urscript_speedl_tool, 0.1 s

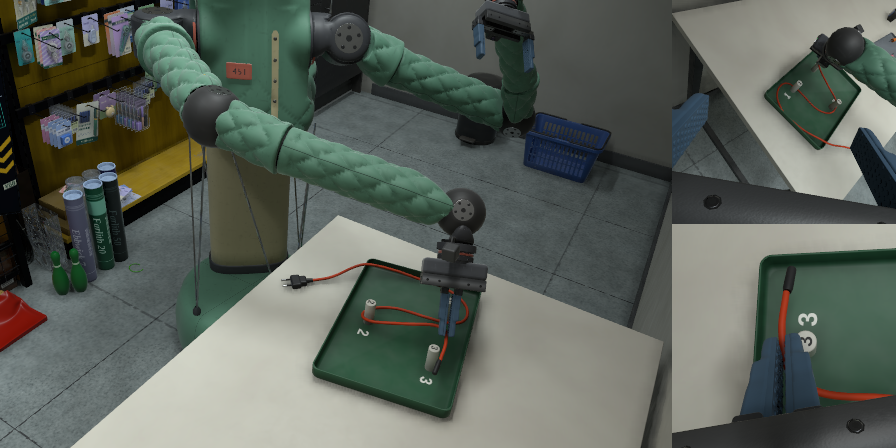R 250 760 811, -7 79 -61, -99 0 13, 5. L 390 432 1296, 0 58 -81, -95 -25 -18, 110. Camera 850, 4 56 83, 100 -7 0

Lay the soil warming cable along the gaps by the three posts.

speedl(in_tool([-0.019, -0.046, 0.009, -0.11, -0.01, 0.15]), a=5) # right
rq_move(255) # right
speedl(in_tool([-0.002, -0.002, -0.004, 0.00, 0.00, 0.00]), a=5) # left
rq_move(0) # left
